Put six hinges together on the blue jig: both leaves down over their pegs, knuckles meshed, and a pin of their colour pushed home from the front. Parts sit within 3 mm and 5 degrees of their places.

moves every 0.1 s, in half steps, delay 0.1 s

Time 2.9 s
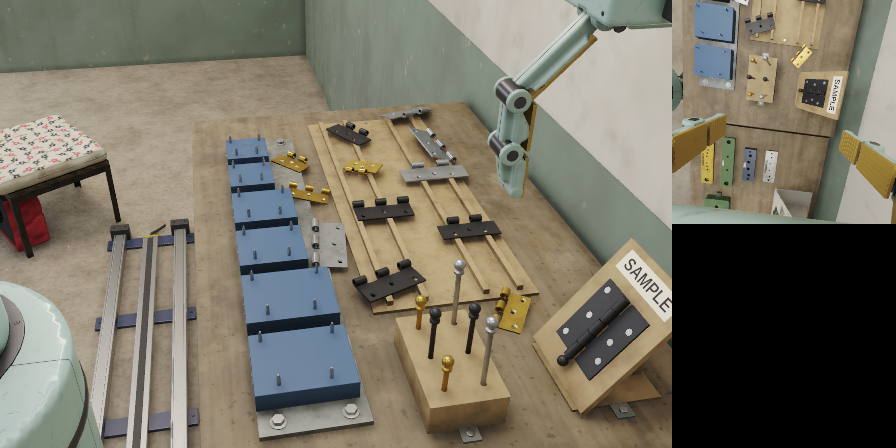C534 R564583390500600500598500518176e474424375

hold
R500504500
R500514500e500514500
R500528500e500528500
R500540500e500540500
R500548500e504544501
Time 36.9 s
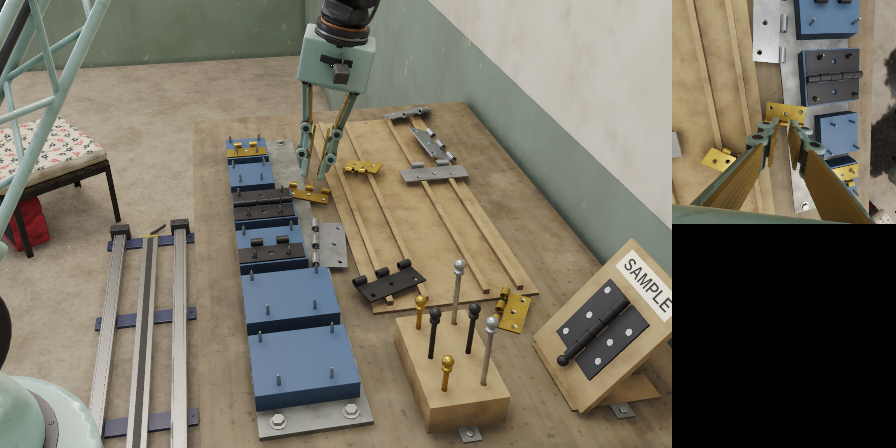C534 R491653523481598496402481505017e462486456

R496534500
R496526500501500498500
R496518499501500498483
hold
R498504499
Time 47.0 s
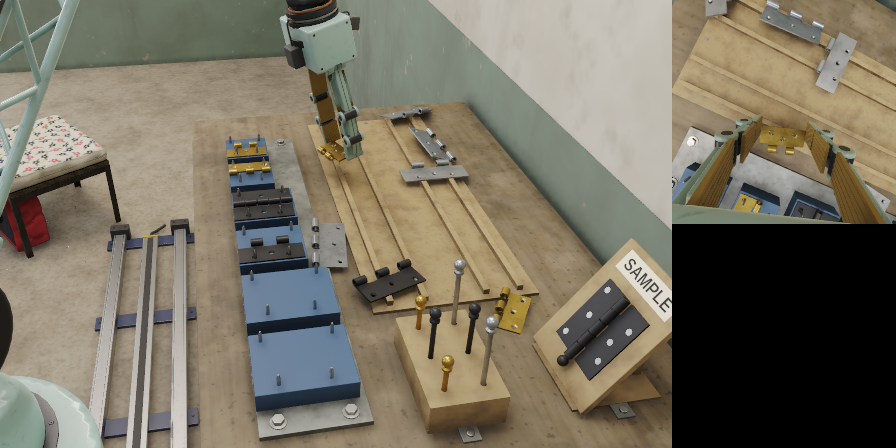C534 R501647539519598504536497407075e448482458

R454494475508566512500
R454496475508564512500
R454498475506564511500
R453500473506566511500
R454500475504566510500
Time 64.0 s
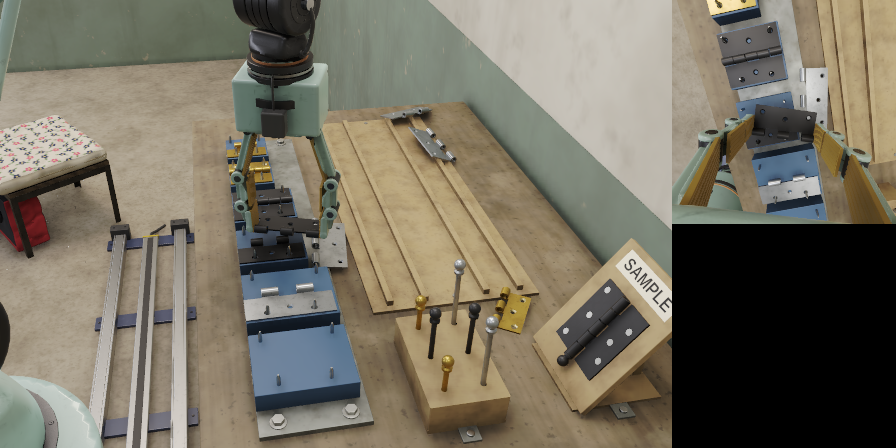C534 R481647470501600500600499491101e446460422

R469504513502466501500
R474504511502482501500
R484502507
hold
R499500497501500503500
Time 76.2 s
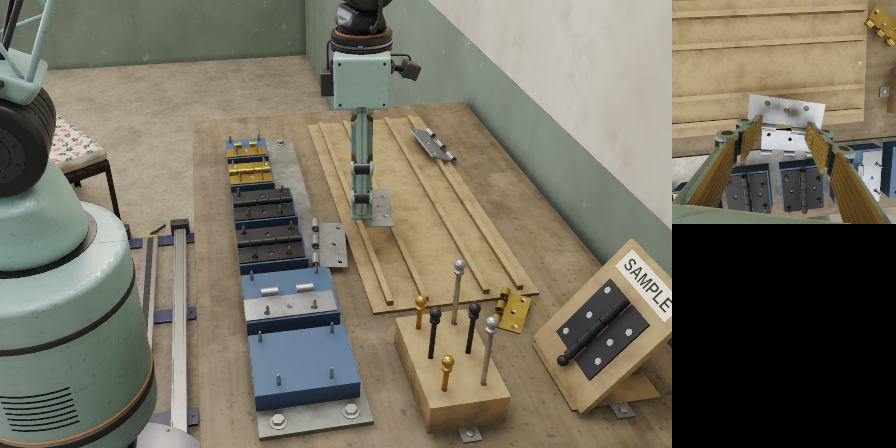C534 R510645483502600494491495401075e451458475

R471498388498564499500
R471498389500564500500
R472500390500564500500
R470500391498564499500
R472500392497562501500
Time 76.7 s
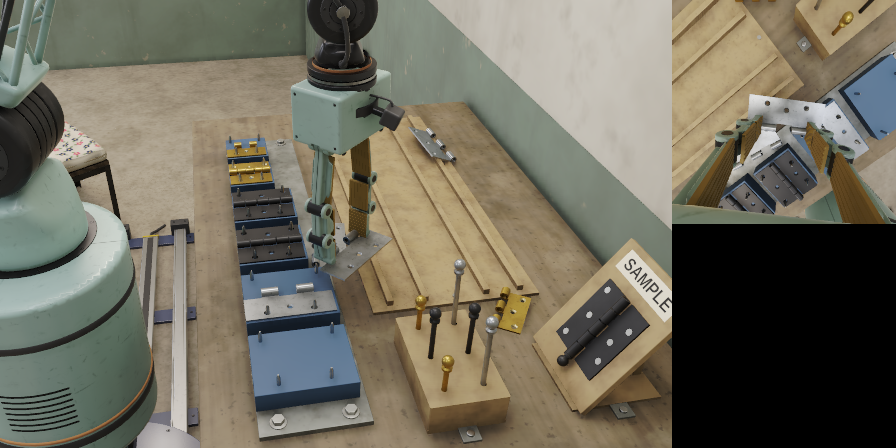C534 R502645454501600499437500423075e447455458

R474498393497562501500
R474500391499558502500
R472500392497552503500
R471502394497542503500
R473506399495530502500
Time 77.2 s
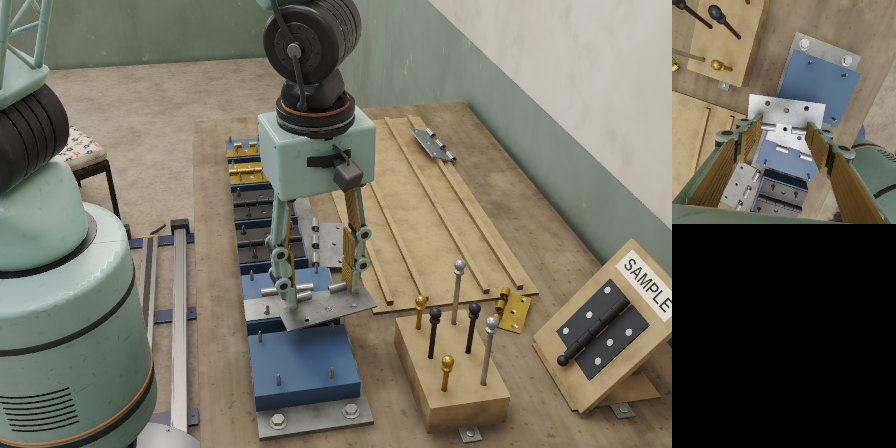C534 R495645426501600502406502467075e443455441

R479508417495516502500
R487508441495508502500
R494506467
hold
hold
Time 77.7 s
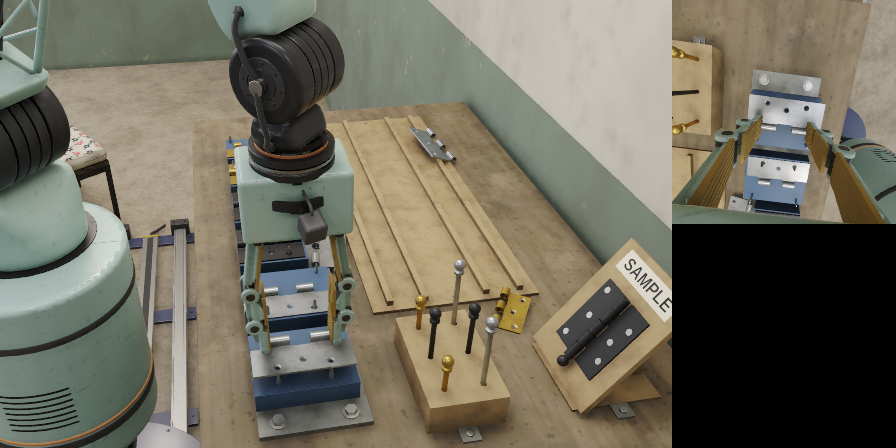C534 R489647407500600501402501482075e442456431

hold
hold
hold
hold
hold
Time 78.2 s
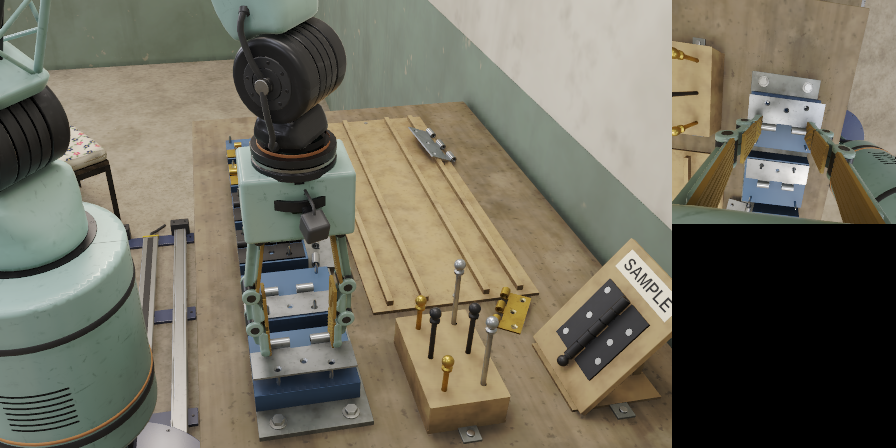C534 R489647407500600500402500482075e442456431

R500506500
R500512500498500499500
R501516498
R501516498
R500520500
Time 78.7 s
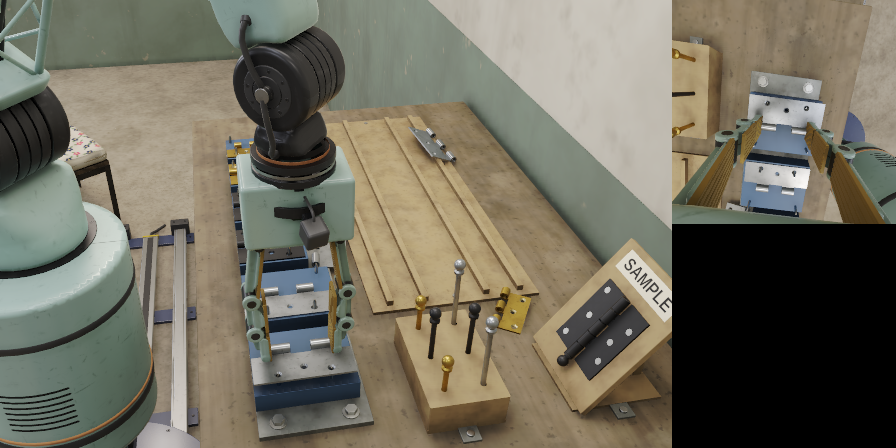C534 R489649407500600499402500482075e444457430

R500520500
R500512500
hold
hold
hold
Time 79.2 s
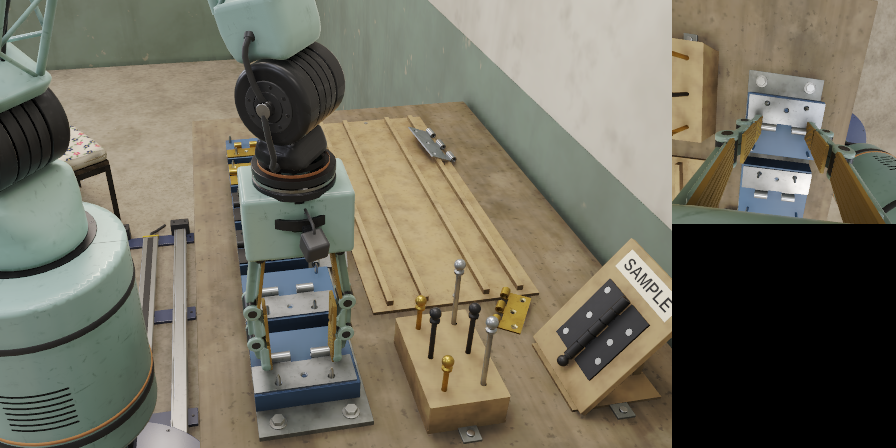C534 R489653407500600499402500482075e448459428

R500500500500500500510
hold
hold
hold
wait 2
R500492500
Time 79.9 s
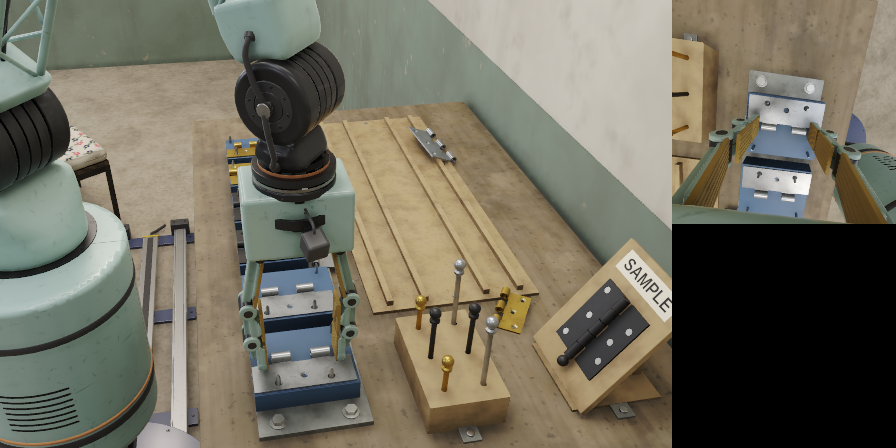C534 R489653407500600499402500482085e448459428

R500478500
R502452501500498500500
R506422502500496500500
R507394503502488501500
R509378504503480499500
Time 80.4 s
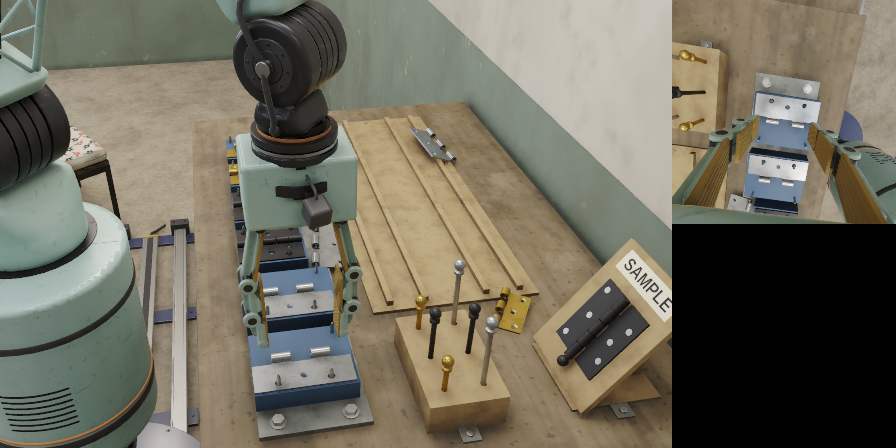C534 R490640407501600499402500479085e438455433

R525376508503474499500
R545382518504470500500
R573410529504470501497
R599442539504470501497
R620474545504468500500
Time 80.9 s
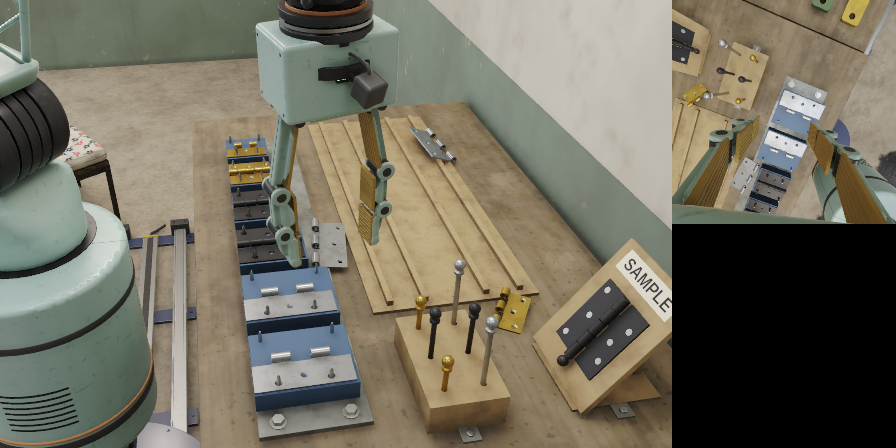C534 R501611412501600501410502456084e419447445

R627498548505468498500
R625506549506470496500
R626510550507470494500
R625516547506470491500
R625526549506470491500
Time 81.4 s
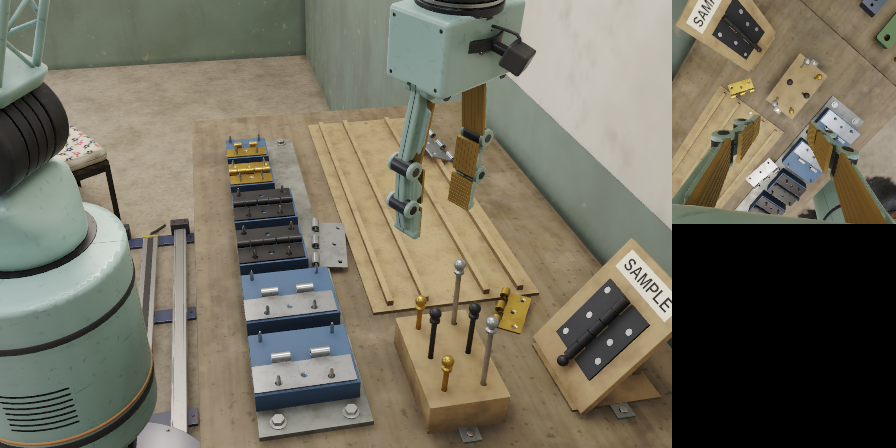C534 R537610425500600503428502431082e445455445

R612550549505468493500
R597578543505468493500
R574604536506470491500
R549620528506470491500
R532624521504474491500
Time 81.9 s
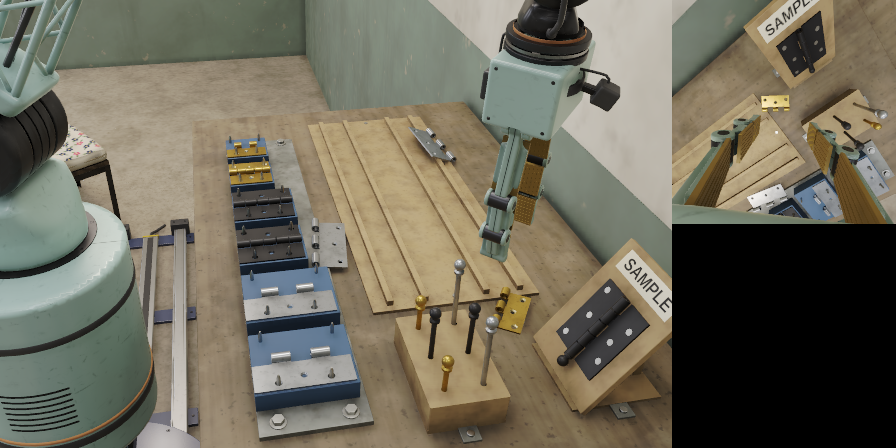C534 R559631435500600507450506414082e472469445

R523616518504482491500
R516592515501488492500
R511564511
R506534507
hold
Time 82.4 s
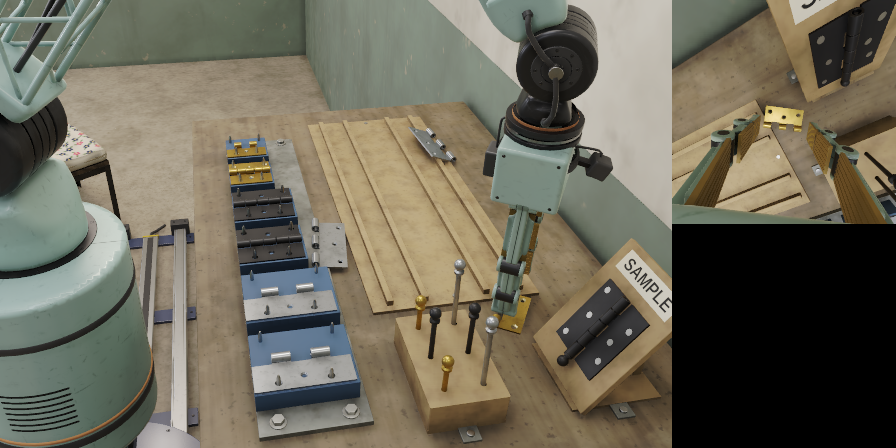C534 R563652438503600508459508409082e484478444

R500504500501500498500
hold
hold
hold
R499510502
R499522502
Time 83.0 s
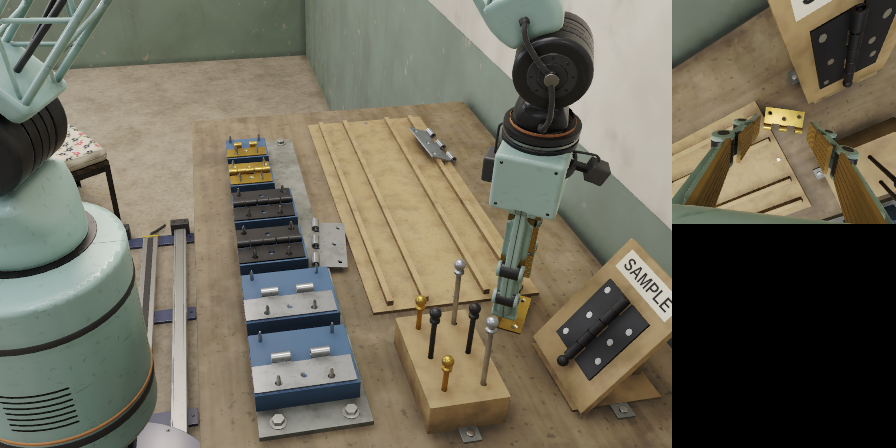C534 R564653438504600508459509409082e485479444

R500532504
R500536504
R501530503
R500520500500500500485
R500508500
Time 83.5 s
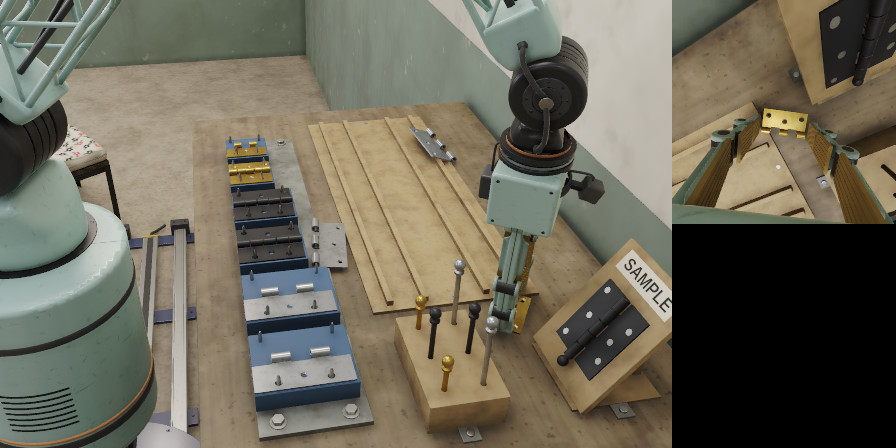C534 R564660439503600508459509409082e489482444

hold
hold
R500502500
R500490500
R496472500498498499500
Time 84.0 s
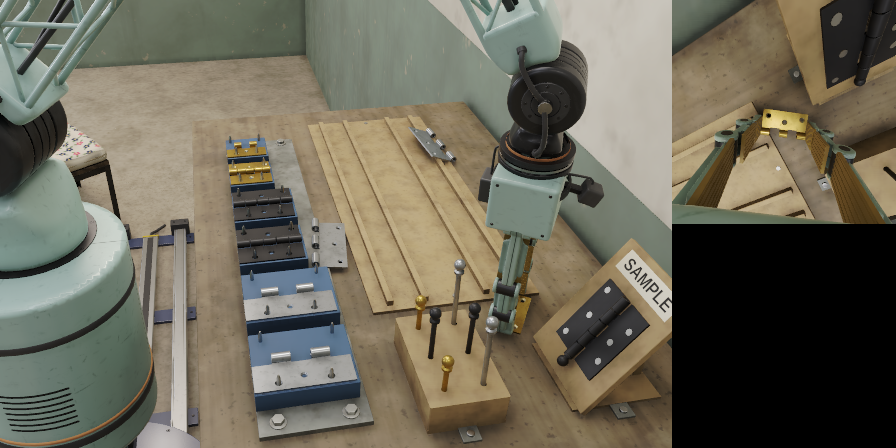C534 R564661439503600508459509409075e490483444

R481446514498494499500
R461428534498488499500
R437436561498474499500
R421458581498458499500
R414480593497448501500
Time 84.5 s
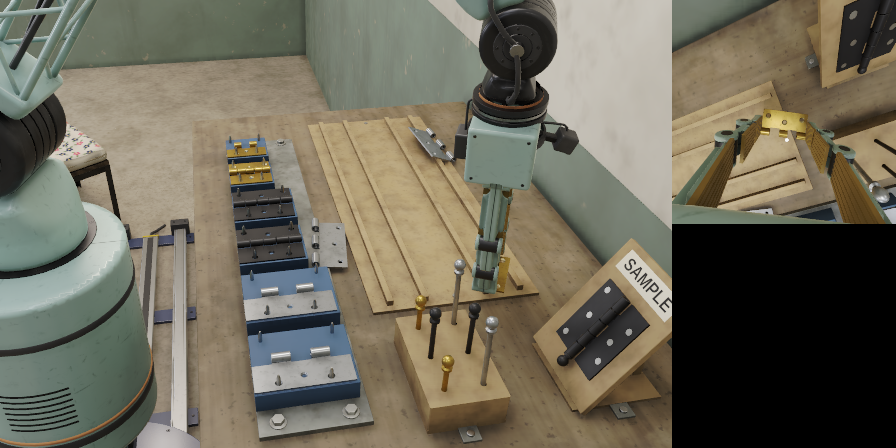C534 R554647448505600507473508404075e477473449

R410492596497446501500
R410500598497444501500
R410502598499442502500
R412500598499442502500
R410500598499444502500
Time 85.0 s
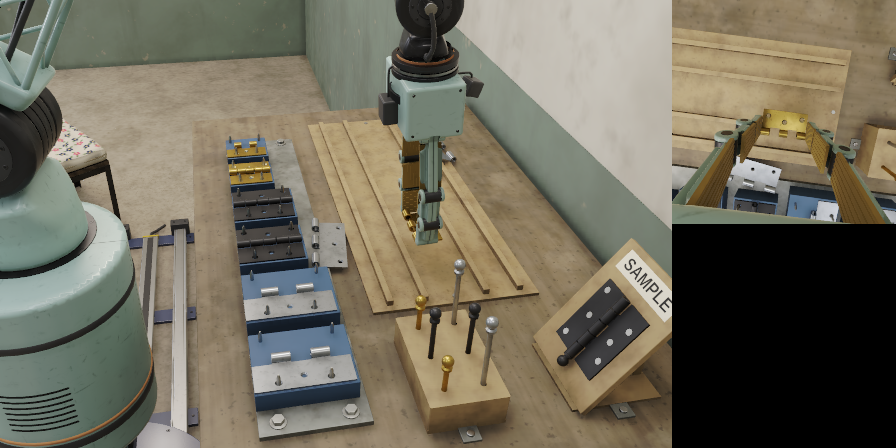C534 R531645474504600504523503403075e463463464

R410500598499444504500
R410500596500442504500
R410502598500442504500
R410500598501444503500
R412500597501444503500
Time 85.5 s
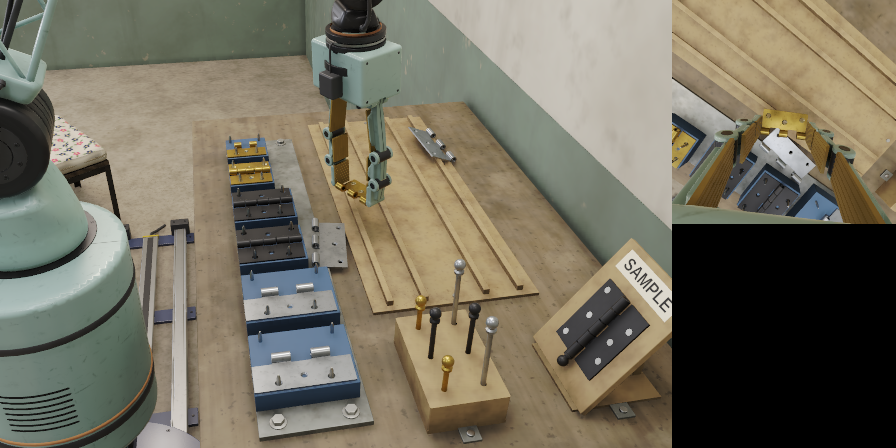C534 R507645499503600501568499427075e450458479

R411500594502444505500
R415502591502446505500
R417500590502448505500
R420500589502448505500
R420500589502448505500
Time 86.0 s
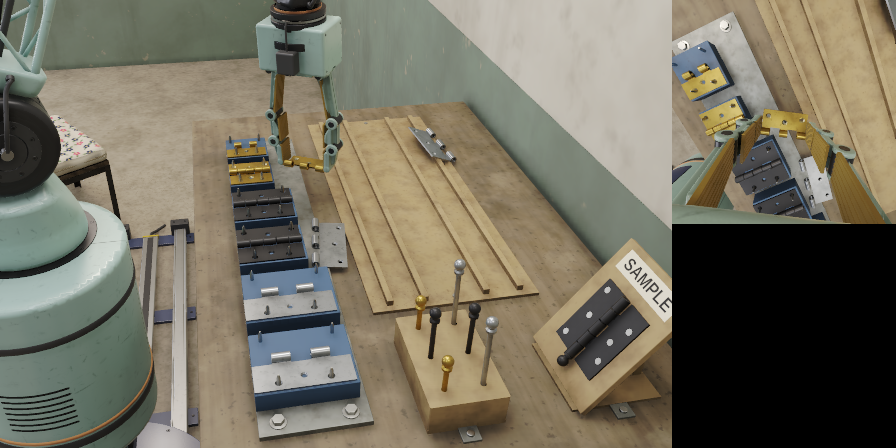C534 R485645523503600500595497468075e438456493

R417502590502448505500
R417502590502450505500
R420504589502456505500
R424508584502468505500
R433510572503478508500
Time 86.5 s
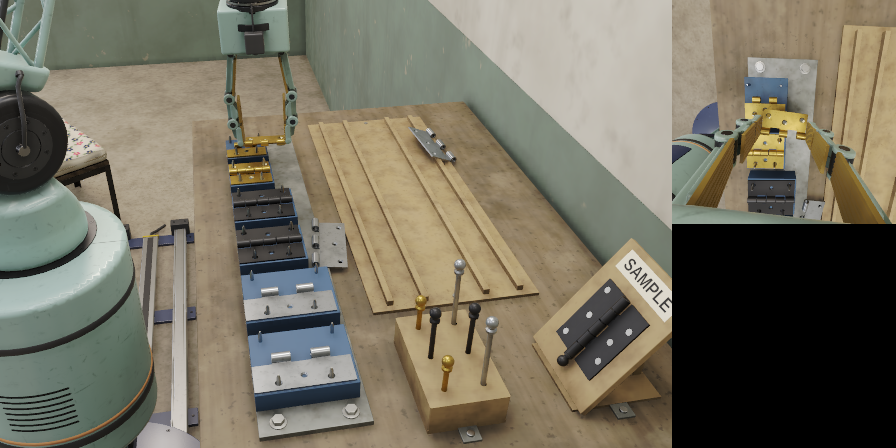C534 R462646548503600498599497513075e425456509

R452510550504488506500
R474506528
R489504513
hold
hold
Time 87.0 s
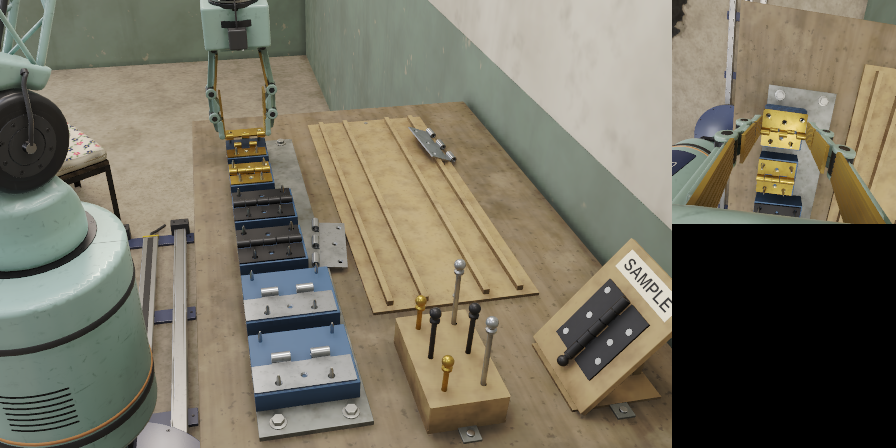C534 R455647556501600500598499518075e423457514

hold
R500504500
R498510499
R500516500502500501500
R500518500
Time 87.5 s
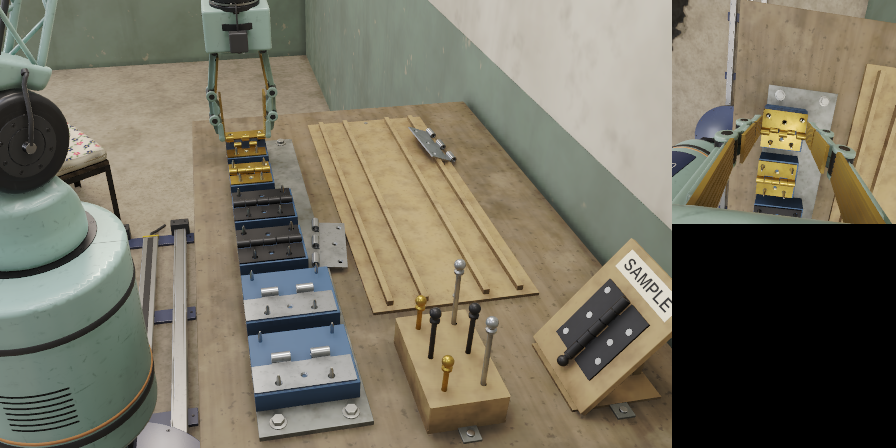C534 R455649555500600500598500518075e425458515

R500518500
R499518502
R502510501
hold
hold
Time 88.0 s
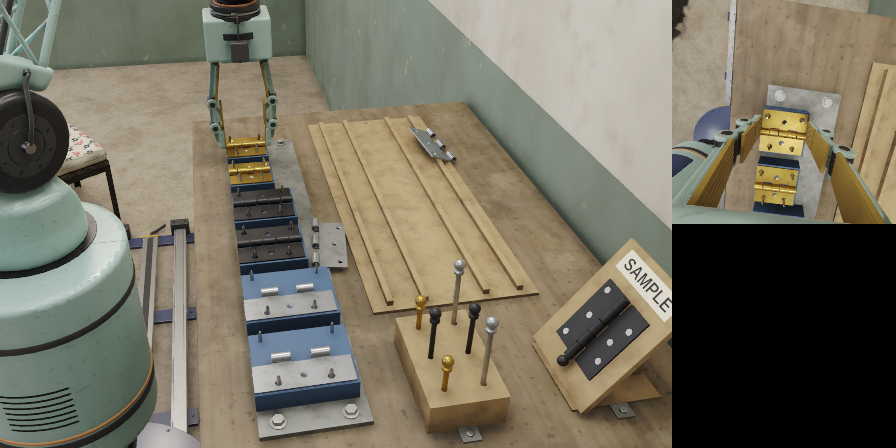C534 R455653555500600501598500518075e427459518

R500502500500500500510
hold
hold
hold
R500500500
hold
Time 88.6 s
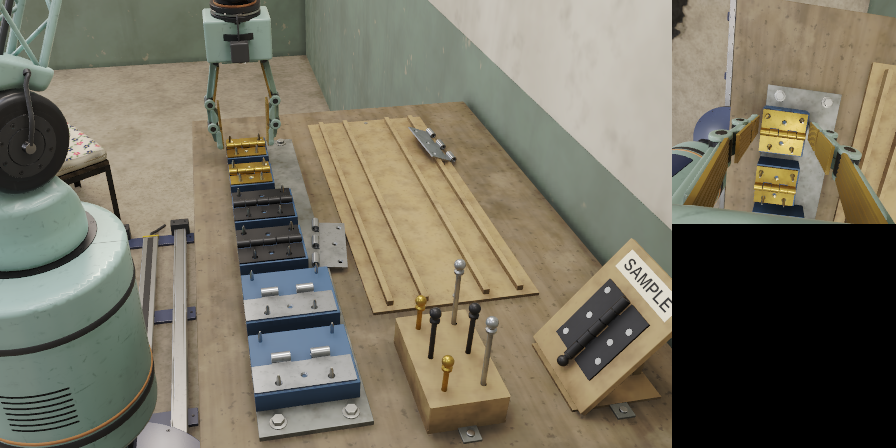C534 R455653555500600501598500518086e427460518

R500492500
R500480500
R518472503500504500500
R553470508499510502500
R588480511498522506540
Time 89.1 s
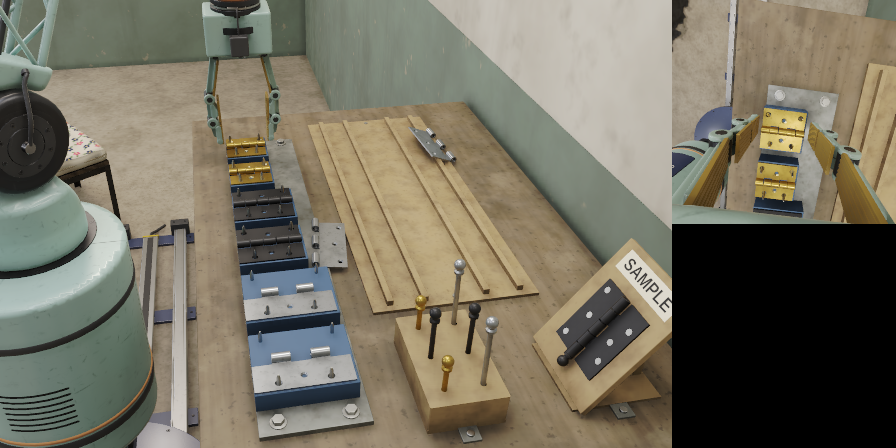C534 R456649556500600501598500517086e426458515

R611490514497540507540
R621500516497554507540
R625504515495558507540
R626506513494558504533
R625508515494558504500
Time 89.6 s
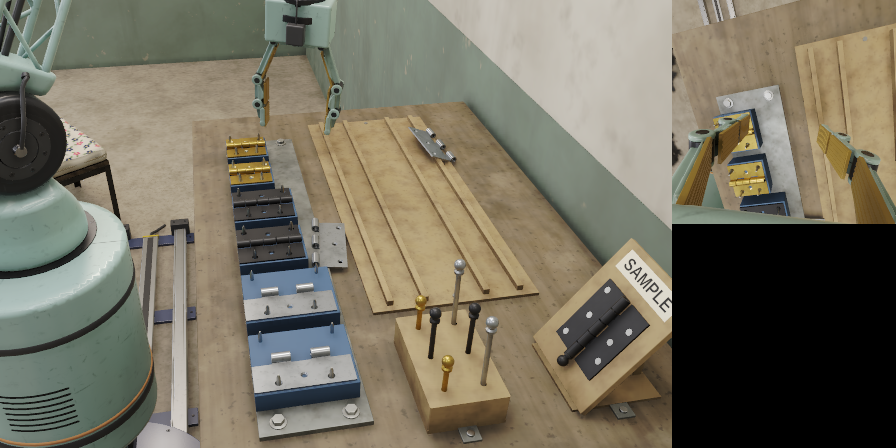C534 R484646559492600500598508480123e443464515

R625506515494558504500
R627508516492558503500
R625508515490556504500
R625508515490556504500
R625510515490556503500
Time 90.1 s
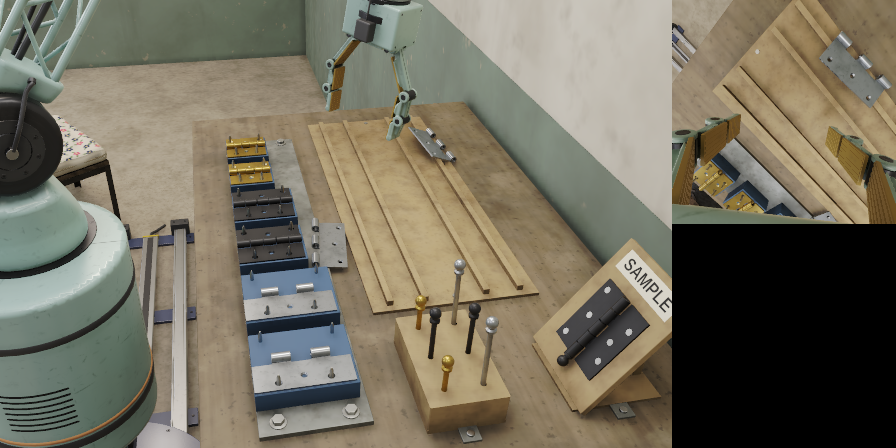C534 R517647563484599498574511433141e466477518

R623510516490558503500
R616514516490550503500
R604520513491538501500
R580522510494524498500
R553520508499512497500
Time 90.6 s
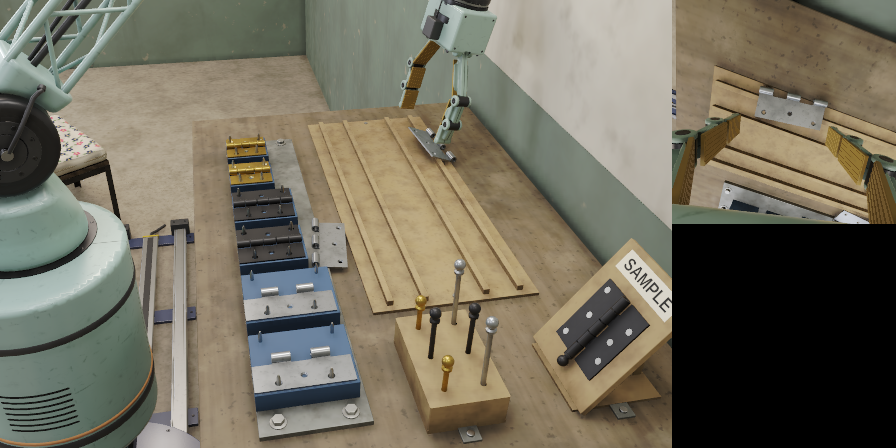C534 R548650567476597498535506407141e488495521

R528514505501504496500
hold
hold
hold
hold
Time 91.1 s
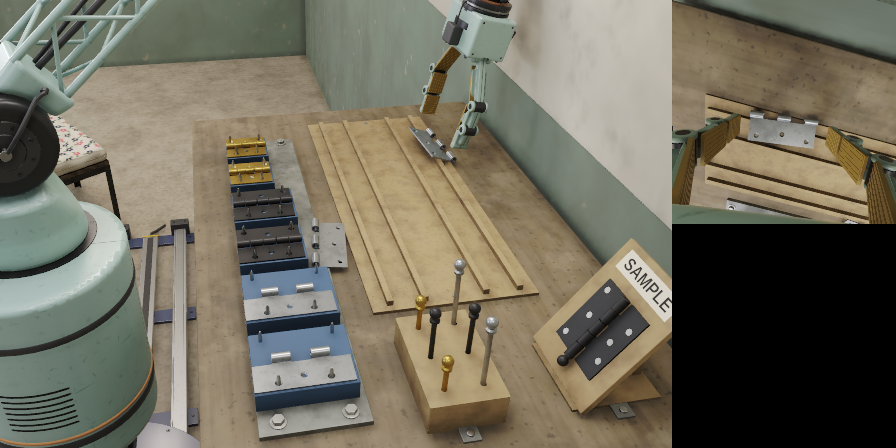C534 R556653568477597498530505405141e493501522

hold
R497510501
R496520500
R492532499499502502500
R490536498
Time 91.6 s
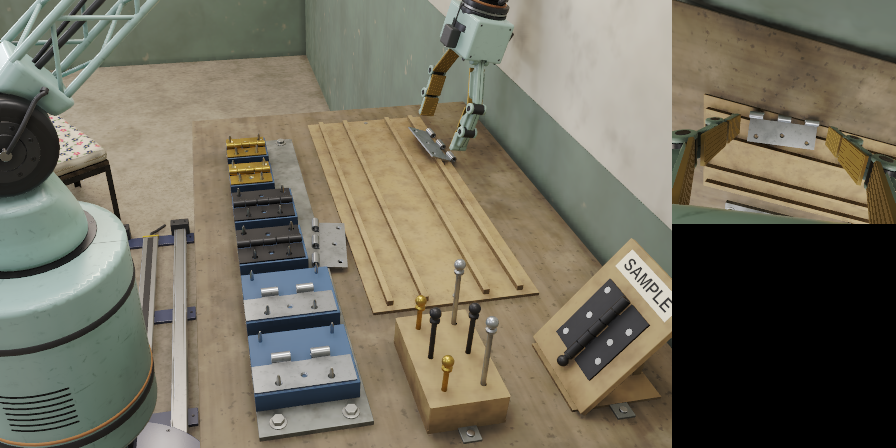C534 R555655568478597498530505405141e493501522

R494530500
R496518500
hold
hold
hold
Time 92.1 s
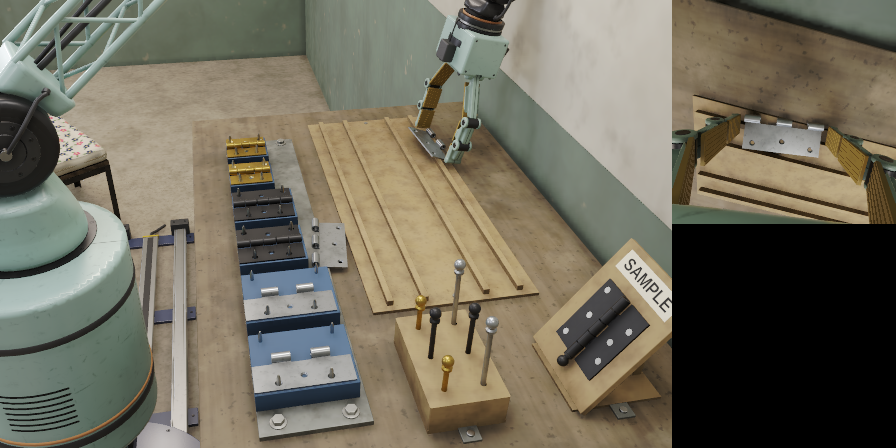C534 R554661567477597498529505404141e494504524

R500500500500500500476
hold
hold
hold
hold
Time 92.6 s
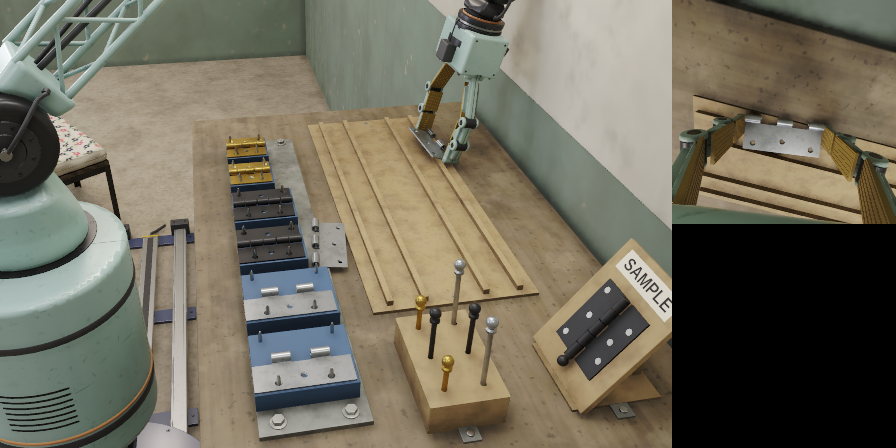C534 R554661567477597498529505404127e494504524

hold
R502492501
R504480501
R490464492
R465450475
R442442462
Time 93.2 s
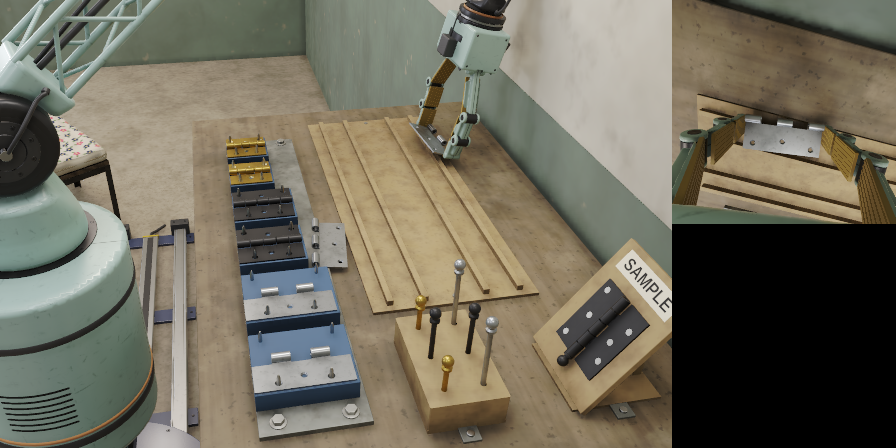C534 R553658567477597498529505404127e493502523

R432442456
R440452461
R459468473
R479484487496498505500
R493496497
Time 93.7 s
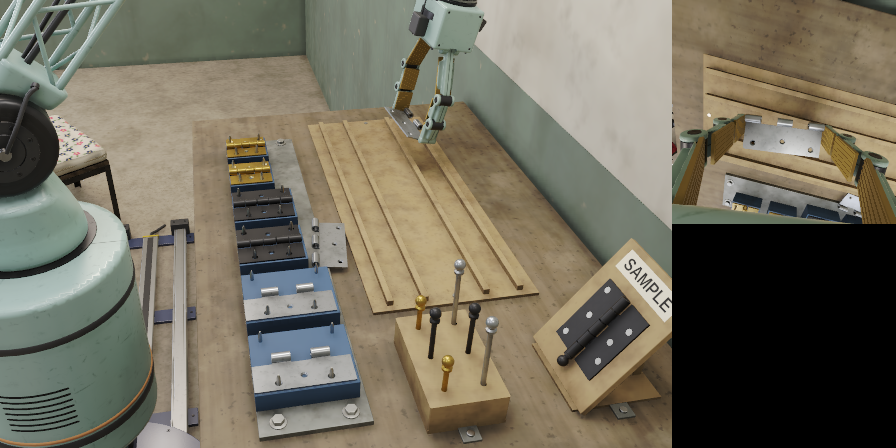C534 R539645558479598499529506404127e479485514

R498498499
hold
hold
hold
B499500500
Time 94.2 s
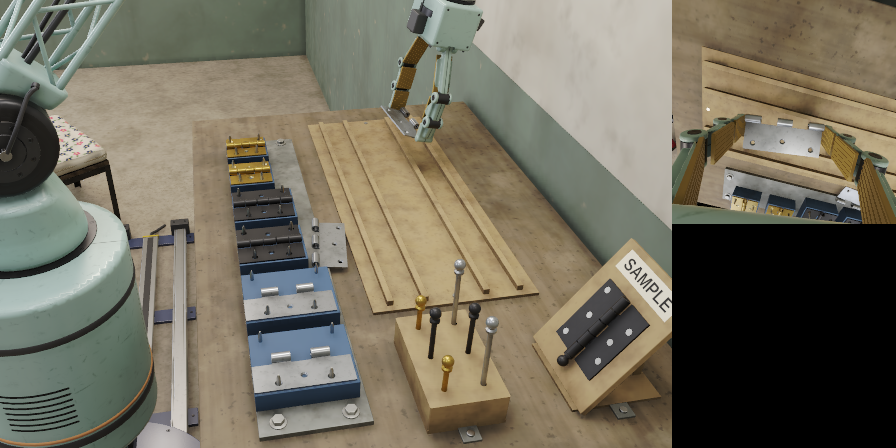C534 R538644557477597498530505405127e479485515

B496500500
B490500500
B483500500
B476500500
B469500500
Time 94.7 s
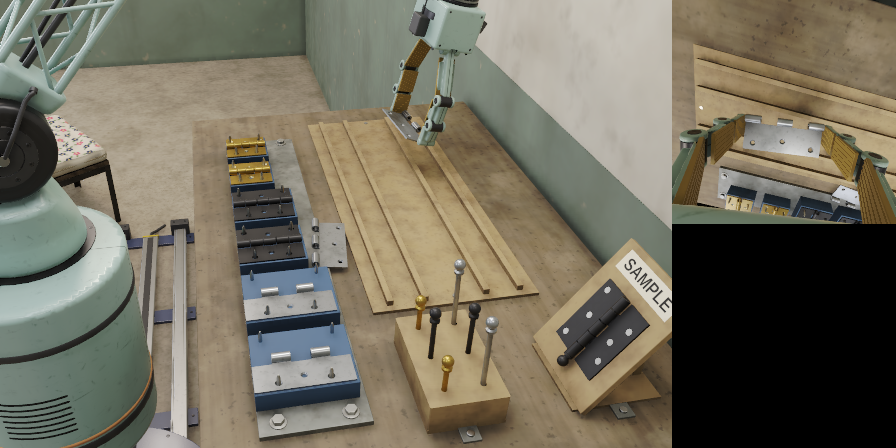C534 R539644552477597497530504405127e480485511

B463500500
B457500500
B451500500
B446499500
B442499500
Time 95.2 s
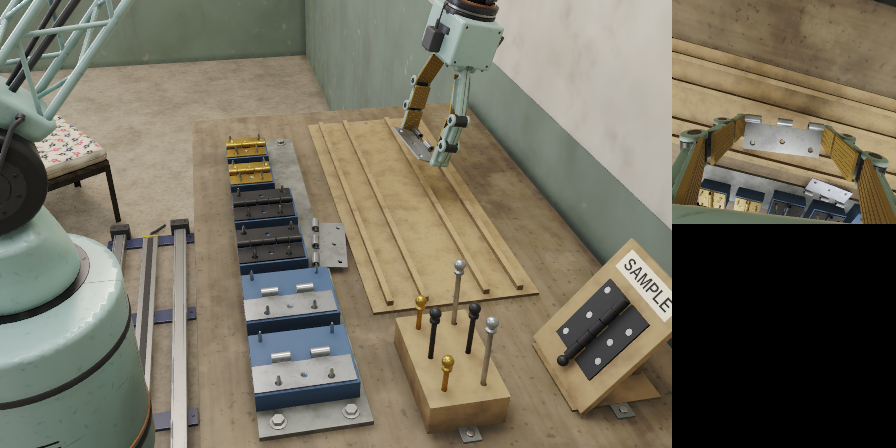C534 R543644527477597497530504405127e485485485

B439500500
R500498500 B435500501
B432500501
B431500500
B431500500
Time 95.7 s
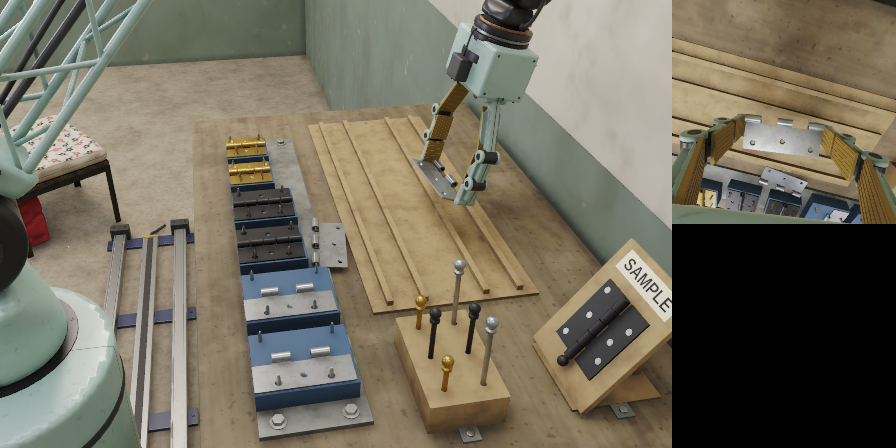C534 R550644494477597498530505405127e491485451

B431500500
B431499500
B432499500
B433500500
B436500500
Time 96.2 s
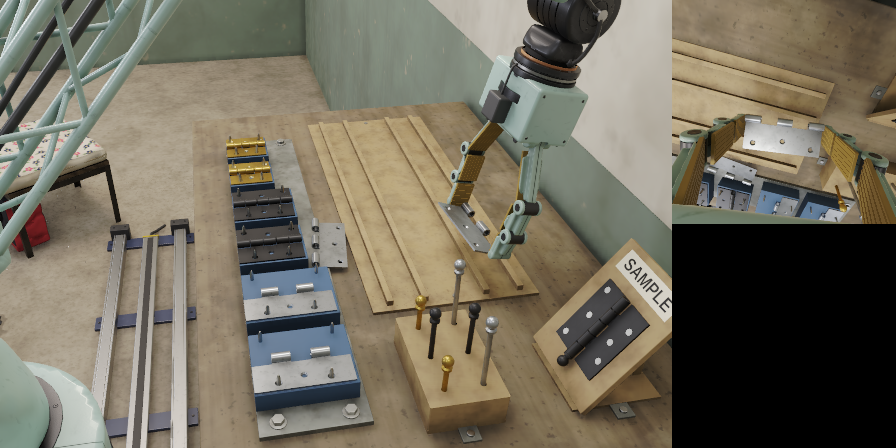C534 R556644461477597498530505405127e497485422

B440500500
B444500500
B449500500
B454500500
B460500500
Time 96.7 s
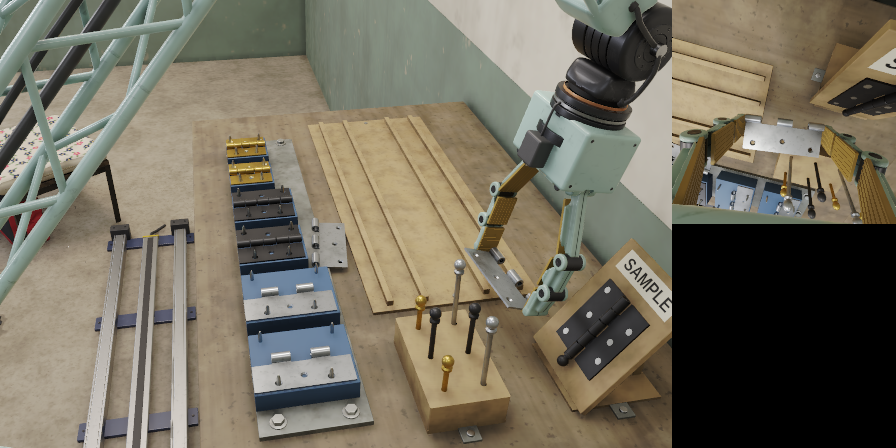C534 R561644432477597498530505405127e503485392

B466500500
B472500500
B479500500
B486500500
B493500500
